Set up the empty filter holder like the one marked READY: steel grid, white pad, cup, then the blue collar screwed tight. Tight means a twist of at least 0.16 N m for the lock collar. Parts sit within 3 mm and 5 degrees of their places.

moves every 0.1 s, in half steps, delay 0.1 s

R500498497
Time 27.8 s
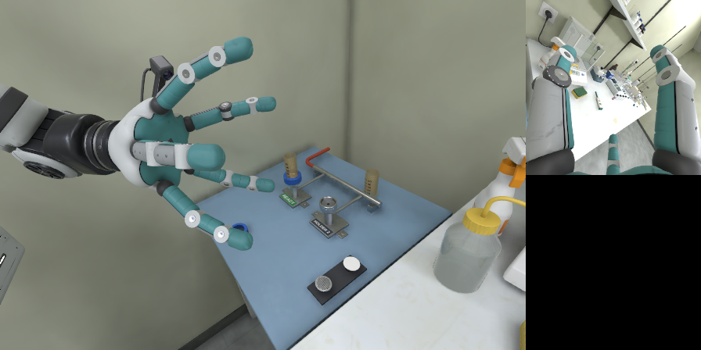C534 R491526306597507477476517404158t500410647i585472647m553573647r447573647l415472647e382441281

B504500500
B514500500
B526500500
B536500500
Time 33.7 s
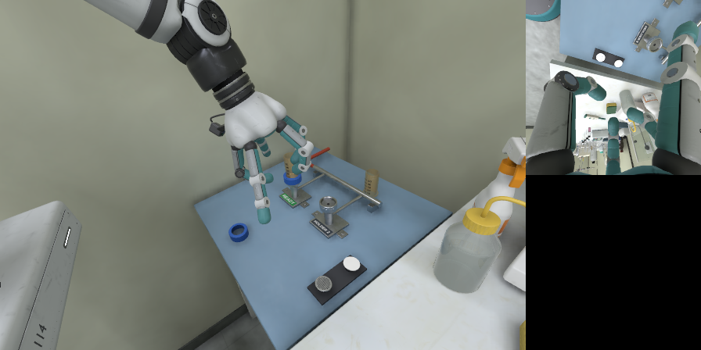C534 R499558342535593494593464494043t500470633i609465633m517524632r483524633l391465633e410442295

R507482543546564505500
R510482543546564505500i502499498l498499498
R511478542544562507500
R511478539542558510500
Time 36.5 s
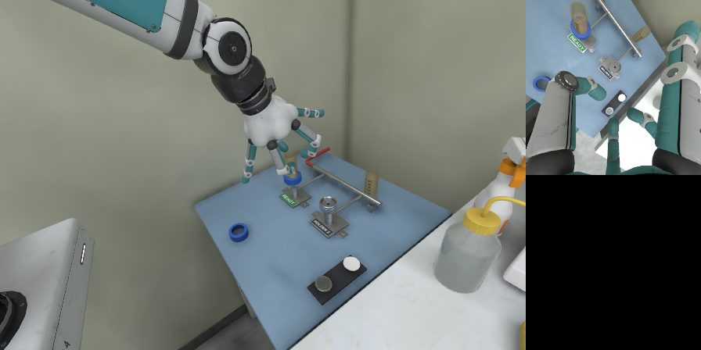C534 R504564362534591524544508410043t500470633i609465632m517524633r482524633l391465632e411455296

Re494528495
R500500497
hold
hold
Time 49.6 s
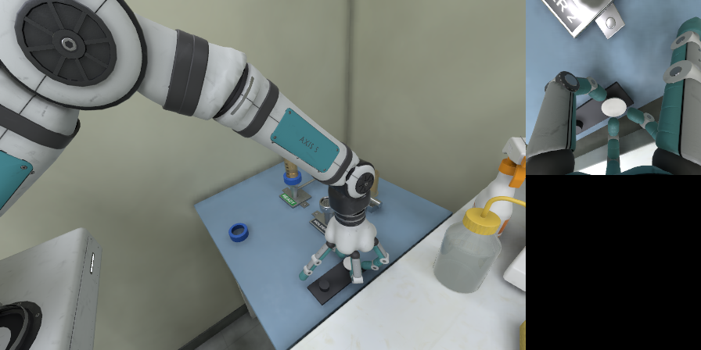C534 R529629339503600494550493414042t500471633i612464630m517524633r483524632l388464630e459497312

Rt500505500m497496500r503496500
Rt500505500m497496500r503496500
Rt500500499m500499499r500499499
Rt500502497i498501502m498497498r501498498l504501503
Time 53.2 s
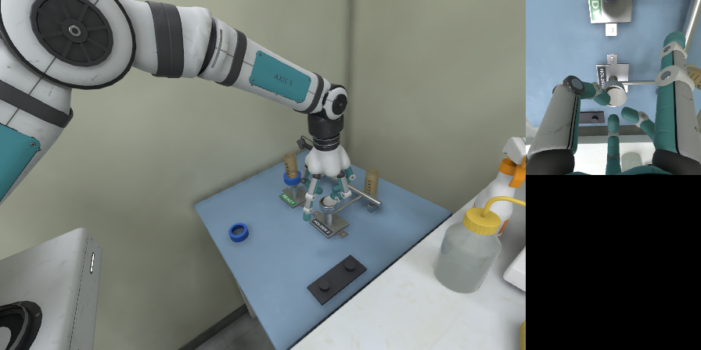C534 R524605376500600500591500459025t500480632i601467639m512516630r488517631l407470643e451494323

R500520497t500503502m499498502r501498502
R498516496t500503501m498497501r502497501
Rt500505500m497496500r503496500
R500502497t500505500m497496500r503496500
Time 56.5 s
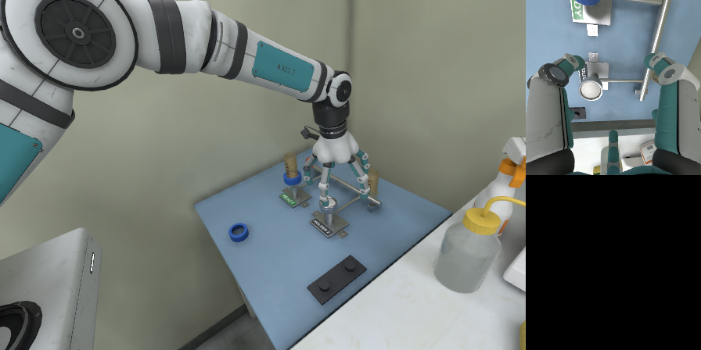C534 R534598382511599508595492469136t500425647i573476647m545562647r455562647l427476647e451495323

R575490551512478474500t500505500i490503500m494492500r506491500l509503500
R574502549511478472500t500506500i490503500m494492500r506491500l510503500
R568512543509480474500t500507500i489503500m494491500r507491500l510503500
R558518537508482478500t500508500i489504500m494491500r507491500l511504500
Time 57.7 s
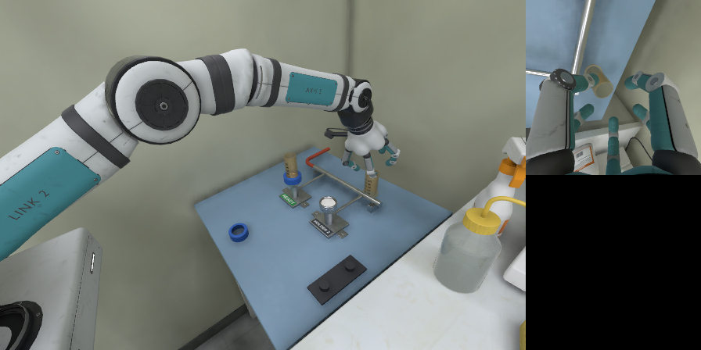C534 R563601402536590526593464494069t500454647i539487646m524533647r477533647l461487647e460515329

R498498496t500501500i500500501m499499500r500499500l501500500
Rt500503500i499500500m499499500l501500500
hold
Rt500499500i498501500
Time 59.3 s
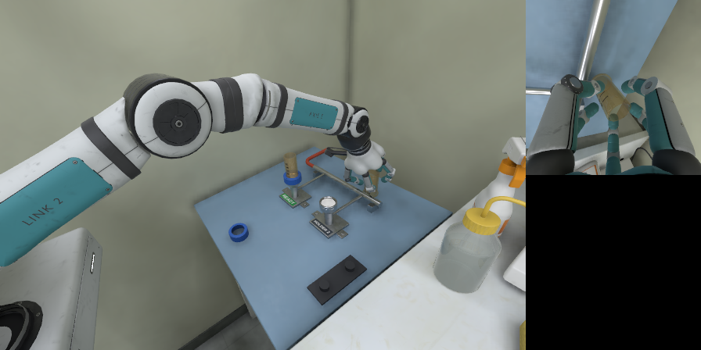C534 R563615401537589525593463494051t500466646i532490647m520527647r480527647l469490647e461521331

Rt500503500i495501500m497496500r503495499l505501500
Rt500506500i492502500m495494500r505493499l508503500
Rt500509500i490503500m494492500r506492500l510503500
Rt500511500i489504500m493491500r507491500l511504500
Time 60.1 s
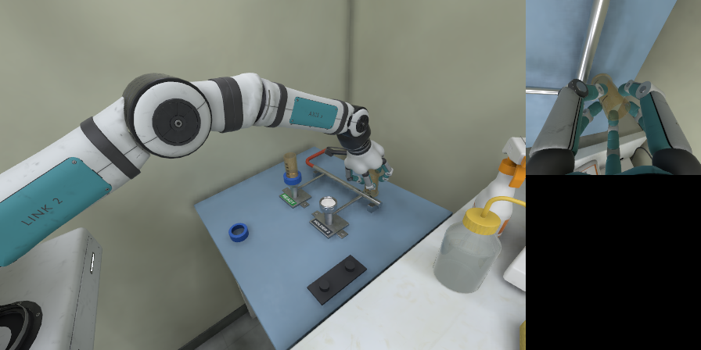C534 R563615401537589525593463494038t500472647i525492647m516523648r485520647l474492648e461521331

Rm492489494
Ri488504495
hold
hold
R497484497
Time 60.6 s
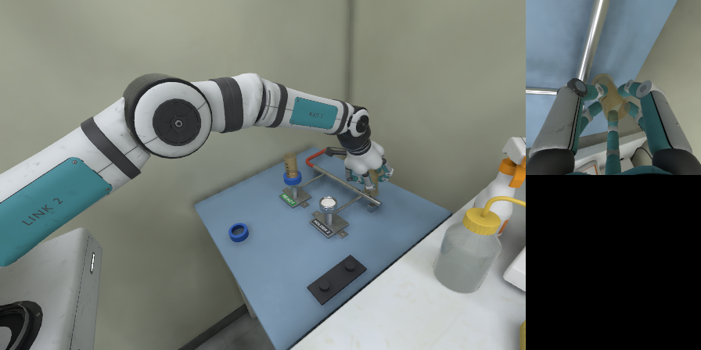C534 R563615401537589525593463494036t500473646i524492646m516521646r485519646l475492647e461521331

R497470497
R498452496
R494440492499500502500
R482424484
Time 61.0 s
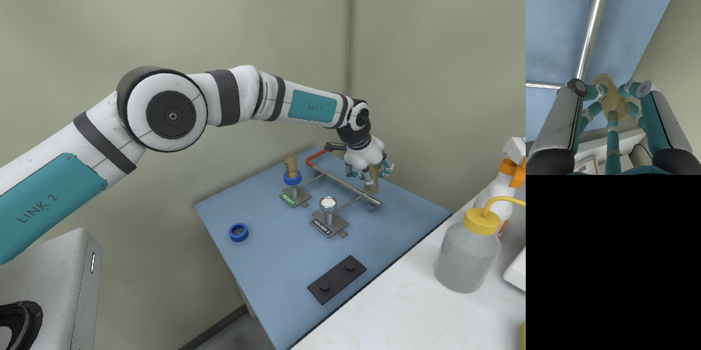C534 R562609401537589525593463494036t500473646i524491646m516521646r485519646l475492647e461518330

R469416478500500503500
R454418468499500504500
R440432459
R430448450497500503500
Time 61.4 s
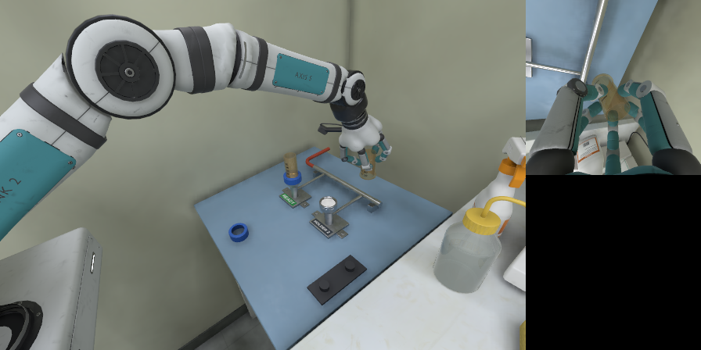C534 R556593397536590525593465494036t500473646i524491646m516521646r485519646l475492647e455502326

R424460447497500503500
R421474445497500503500
R421484445497500503500
R428490448
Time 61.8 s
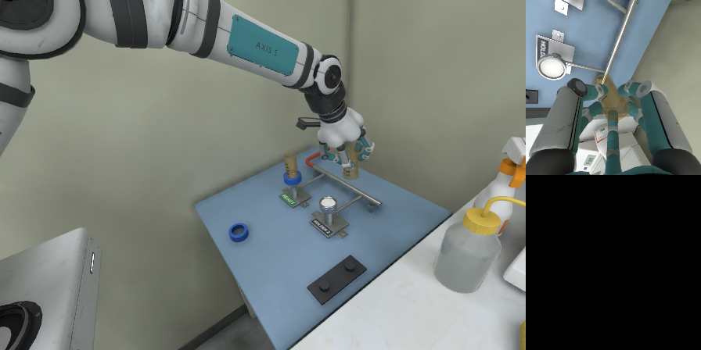C534 R540584386534591524594466494036t500473646i524491646m516521646r485519646l475492647e443484318

R439494455499500504500
R452500466
R466500475
R481500486
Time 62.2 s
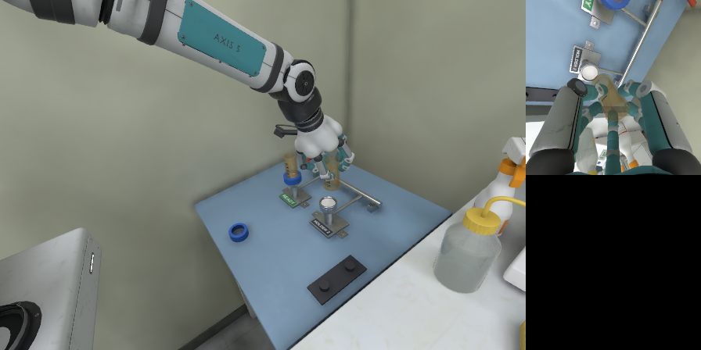C534 R526583377533592523594468495036t500473646i524491646m516521646r485519646l475492647e434474311

R492498491499500502500
Rm493490495r507493496l514504493
hold
hold
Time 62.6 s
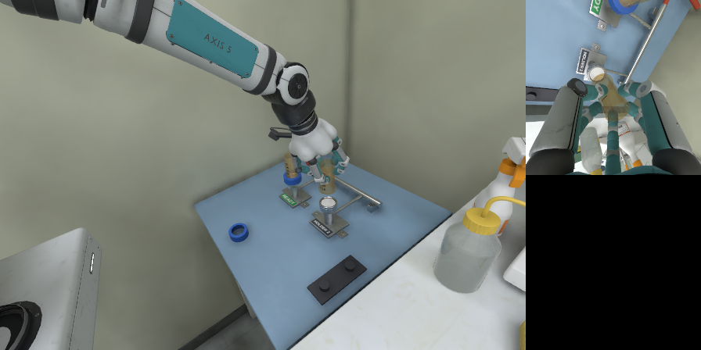C534 R524583375532592522595468495036t500473646i524491647m516521646r485519646l475492647e432473310

R498512499
R498526499
R500530497500500503500
R500524497
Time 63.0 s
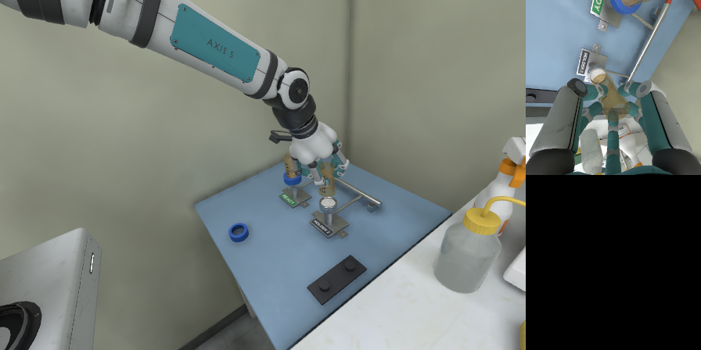C534 R524586375532592522595468495036t500473646i524491647m516521646r486519646l475492647e433474311

R498520496
R497518497
R500514497
R500512497t500506497i491504496m494493496r505495497l511502495
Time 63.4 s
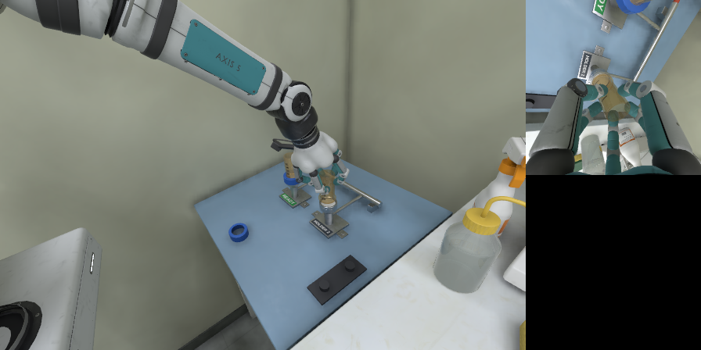C534 R524592375531592522595470495036t500473646i524491647m516521646r486519646l475492647e436476313

Rt500502499i497501499m498497499r502498499l504501499
R497502497t500499500i501500500m501500500r500501500l499500500
hold
Rt500499500m500501500r500501500
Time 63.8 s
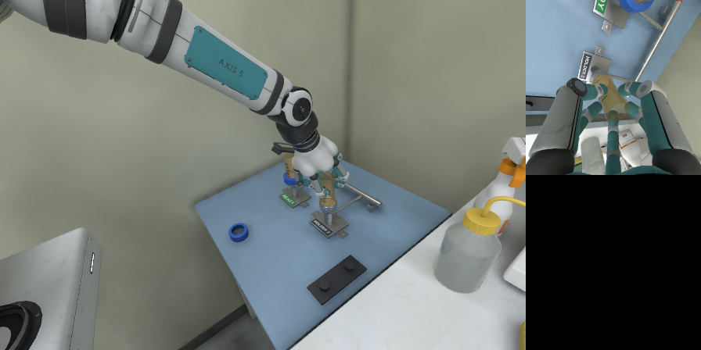C534 R524594375531592522595469495038t500472646i525491647m517522647r485520646l474492647e436476313

R500498497t500499500i501500500r499501500l499500500
Rt500497500i503499500m501502500r498502500l497499500
Rt500494500i507498500m504505500r495506500l493497500
Rr496506500l494498499
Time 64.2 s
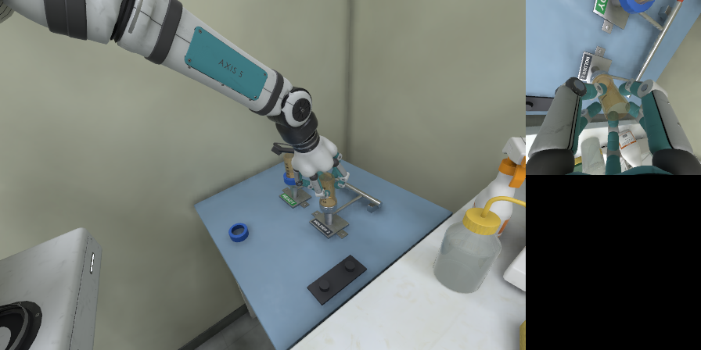C534 R524594375531592522595469495043t500469646i528490647m518524647r484522646l472491647e436477313

Rr497505500
hold
hold
hold
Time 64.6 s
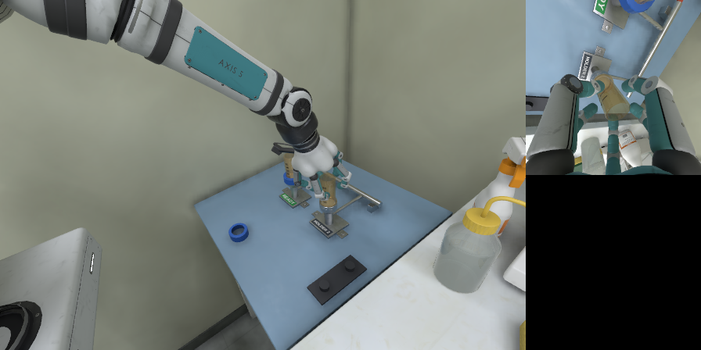C534 R524594375531592522595469495054t500465646i533489647m521528647r480528646l467489646e436477313

hold
R500476497501500498500
R497454497503498497500t500498500i502500499m501502499r499502500l498499500
R487436497502490491500t500495500i505499499m503504499r497505500l495498500
R474432496501480487500t500492500i508498500m505507500r495507500l492497500
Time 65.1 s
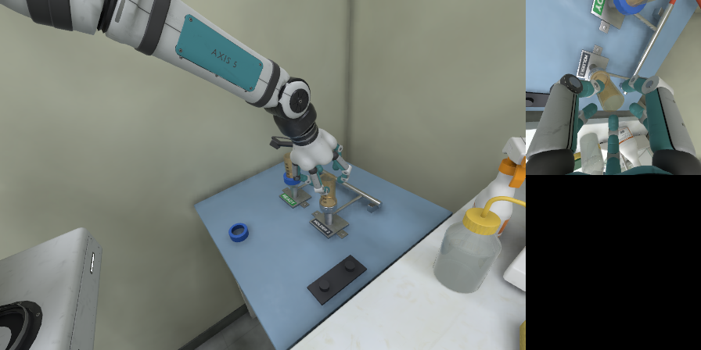C534 R523588375532592524595468496056t500464646i534489647m521529647r479529646l466489646e434475312

R447456497496472489500t500493500i507498500
R422490498491468492500
R411516499490466494500
R412530498488466495500r499501500
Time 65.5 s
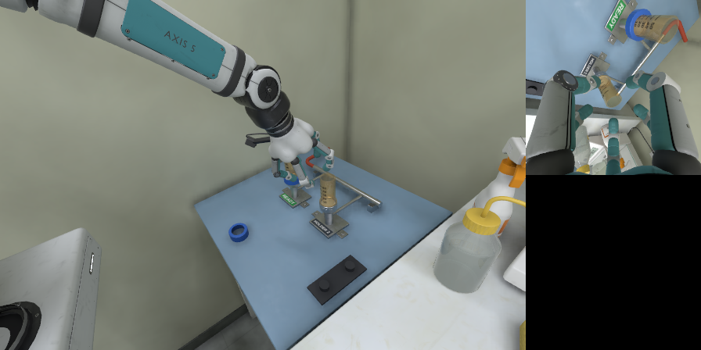C534 R510581375534590527590461517071t500456646i541487646m526535647r475535646l459486646e424468306

R418538497487466499500
R422542498486466504500
R428542498483466507500
R432542499482468508500
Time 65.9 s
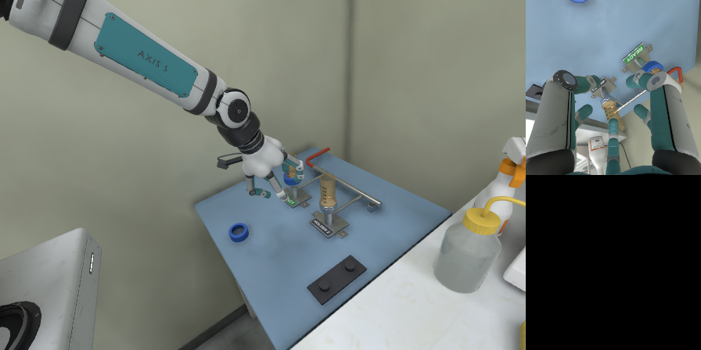C534 R492590375527593526582464544072t500456646i542487646m526535647r474536646l458486646e419466306

R435542499482468508500
R435544499482468508500
R438546499482468508500
R440548499484468510500
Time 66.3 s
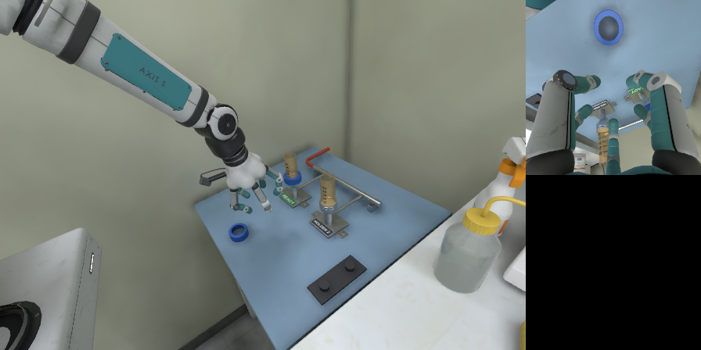C534 R478600376516597518570476567072t500456646i542487646m526535647r474536646l458486646e419467310

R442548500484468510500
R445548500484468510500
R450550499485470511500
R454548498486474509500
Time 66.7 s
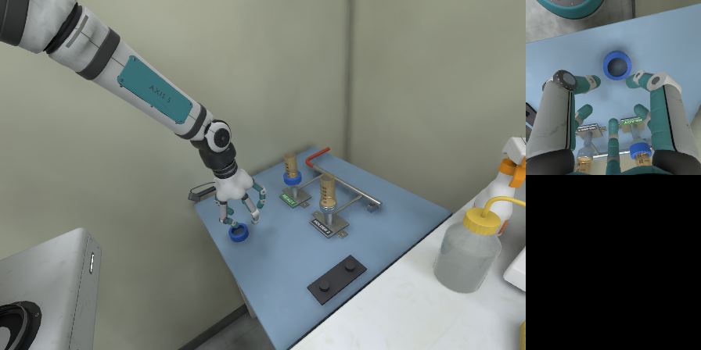C534 R465611376506600508553490584072t500456646i542487646m526535647r474536646l458486646e420471318

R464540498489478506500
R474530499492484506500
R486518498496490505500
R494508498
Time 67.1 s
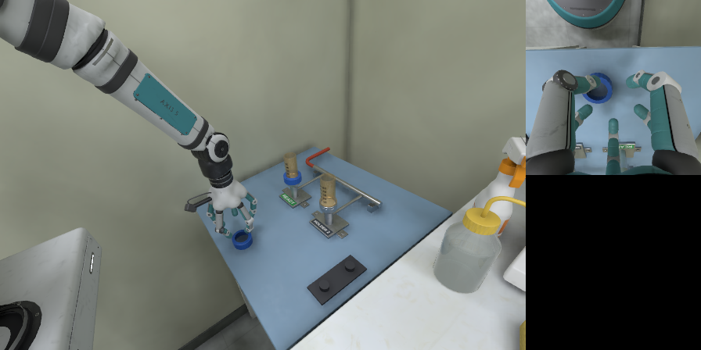C534 R458620376500600500540500592072t500456646i542487646m526535647r474536646l458486646e422475325

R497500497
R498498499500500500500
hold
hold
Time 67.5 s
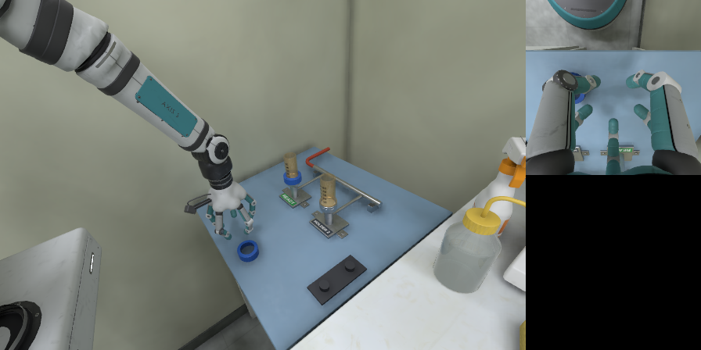C534 R458620376500600500539500592072t500456646i542487646m526535647r474536646l458486646e423476326

hold
R505488485503494497500
R511478469507488495500
R521472449508484494500
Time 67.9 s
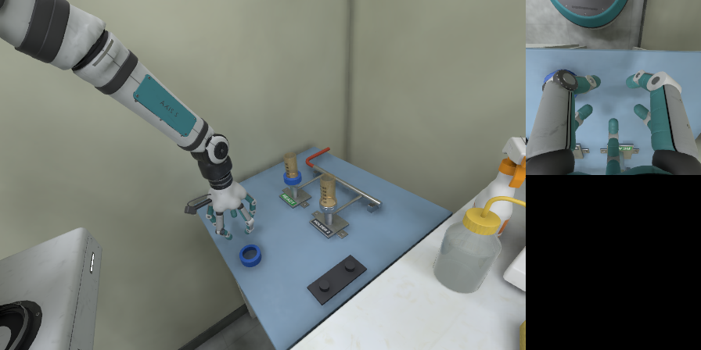C534 R459619374501600502536498593072t500456646i542487646m526535647r474536646l458486646e422475325

R529476433507480492500
R529494436498478499500
R526514446492480503500
R519524463490486505500
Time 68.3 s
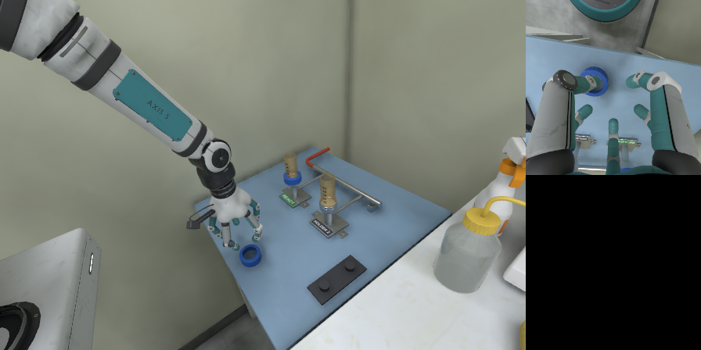C534 R464616362503600504522496598072t500456646i542487646m526535647r474536646l458486646e422470316

R510520477495490503500
R502512489497494503500
R500502494
hold
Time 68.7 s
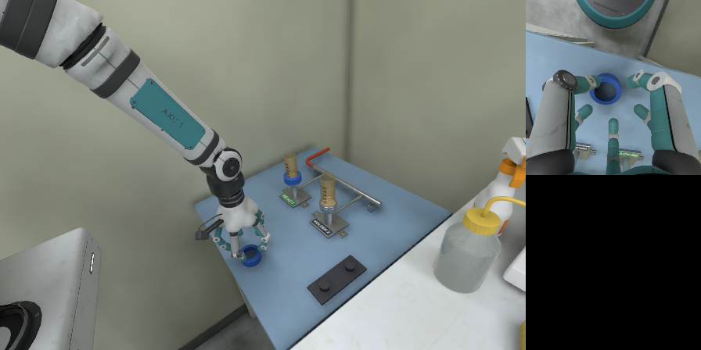C534 R467620358500600500515500599072t500456646i542487646m526535647r474536646l458486646e427473317

hold
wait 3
R502506486501502498500
R504514477500504497500
R506522478498504499500
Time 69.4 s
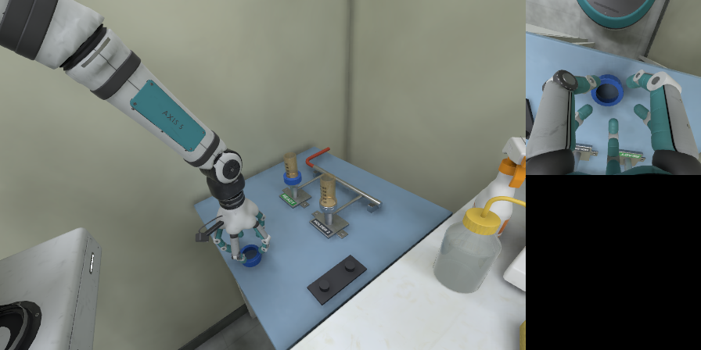C534 R467621356500600500516500599072t500456646i542487646m526535647r474536646l458486646e427473317

R503526487500504500500
R502524494
R498518496
R500508497
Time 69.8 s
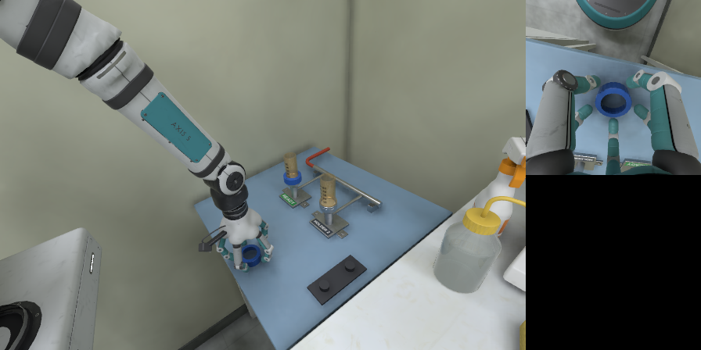C534 R468627354500600500518500598072t500456646i542487646m526535647r474536646l458486646e430476318

R500502497
hold
Rt500501500i499500500m498499500r501499500l501501500
Rt500505500i495501500m496496500r503496500l504502500
Rt500508500i492502500m495493500r505493500l508503500
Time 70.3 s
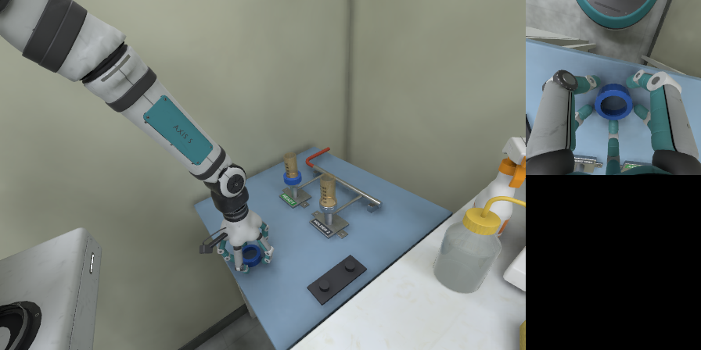C534 R468628354501600500518500598071t500456646i541487646m526535647r474536646l458486646e431476319

Rt500510500i490503500m494491500r506492500l510503500
Rt500511500i489504500m494491500r506491500l511503500
Rt500511500i489504500m493491500r507491500l511503500
Rt500502499i497501499m497496498r502497499l503501499
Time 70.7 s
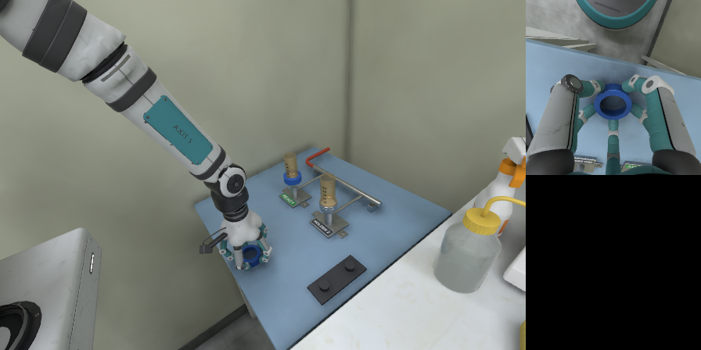C534 R468628354501600500518500598054t500465647i533489647m520528648r479529647l466489647e431476319

Rt500505497i493502496m494492495r505493496l508502496
Rt500507495i490503494m492489493r507490494l511504494
Rm493490495
Ri491503496r506492496l510504496
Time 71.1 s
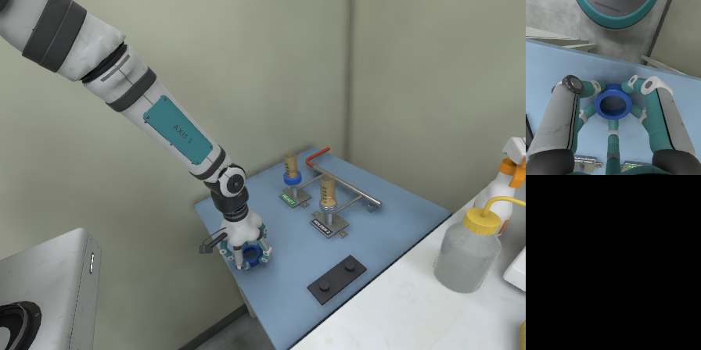C534 R468628354501600500518500598053t500466647i532489646m520527647r480528647l467489647e431476319

hold
Rt500507498
R498496499
R498484499501498498500
R501470498504496495500
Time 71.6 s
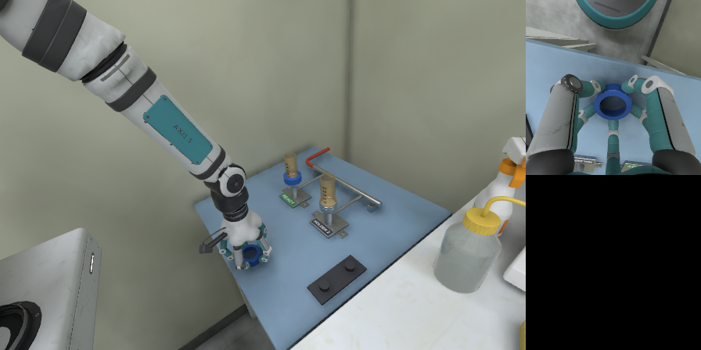C534 R468627354501600500518500598053t500466646i532489646m520527647r480528646l467489646e431476319

R510452501508494491500
R522440506512490486500
R538430512514486483500
R552422516516484479500
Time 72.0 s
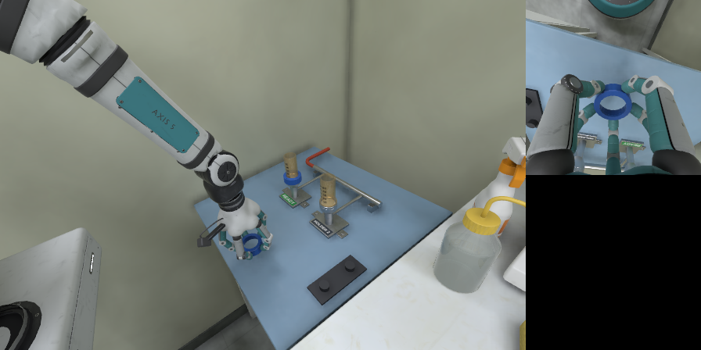C534 R471617355508599507511492599053t500466646i532489646m520527647r480528646l467489646e425471313

R562422520517482475500
R565426522514482475500
R570428523507484480500
R574430527502484486500
